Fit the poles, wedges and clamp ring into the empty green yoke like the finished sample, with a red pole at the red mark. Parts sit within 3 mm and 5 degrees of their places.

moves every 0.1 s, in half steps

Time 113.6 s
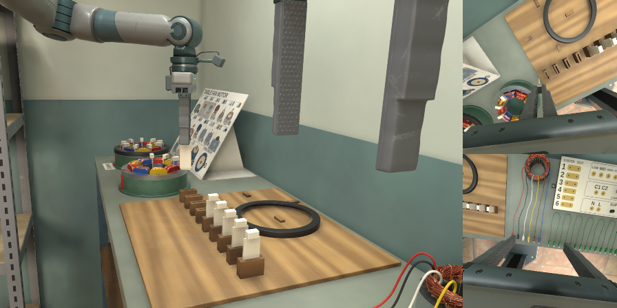C512 R518515323500600500536500407128e521457238 L470546488500600499497499400011e388469503

L445500640501536498500
L451502622501528498500
L462502595503522500500
L477500556
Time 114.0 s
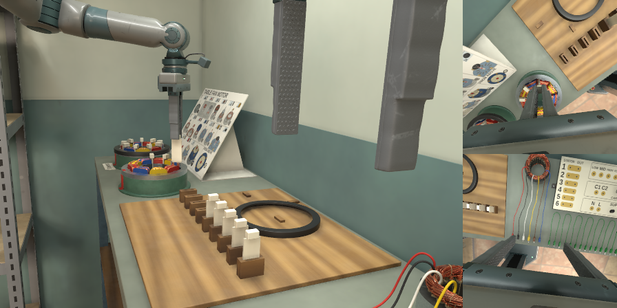C512 R518515323500600500536500407128e521457238 L462547509500600499480500402011e379465504

L489500524
L496498505
hold
hold
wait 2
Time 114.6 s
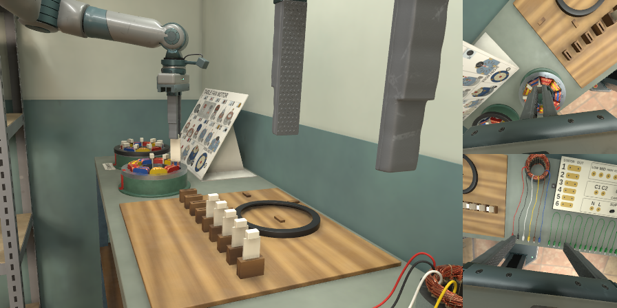C512 R518515323500600500536500407128e521457239 L461547511500600500479500402011e378464504

L501496496
hold
hold
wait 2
L498514496497502500500
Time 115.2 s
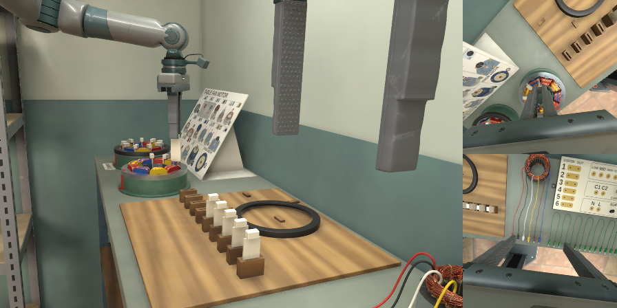C512 R518515323500600500536500407128e521457239 L462547510500600500479500402011e378464504

L498532496
L498552496
L498562499
L498566499e514522495
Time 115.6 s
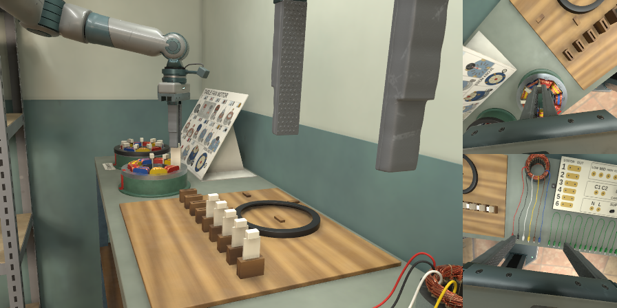C512 R518515323500600500536500407128e521457239 L462554510500600499478499402011e379467503

L497566498e516524495
L498550499e515518497
L498534499
L500516497
